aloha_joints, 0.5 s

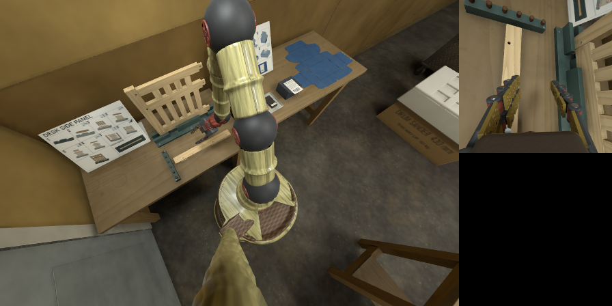R joints 17 31 8 135 -72 -35 -34, 504 17 129, 41 45 -80, 90 -7 42, 56. Torso joints 184. Base. Camera 21 153 951, 30 -25 -92, -63 -77 0
[0.291, 0.533, 0.139, 2.356, -1.264, -0.610, -0.599, 0.42, 0.184, 0.000, 0.000, 0.000]

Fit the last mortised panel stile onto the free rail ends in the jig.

[0.386, 0.756, -0.017, 2.206, -2.053, -0.695, 0.272, 0.42, 0.184, 0.000, 0.000, 0.000]
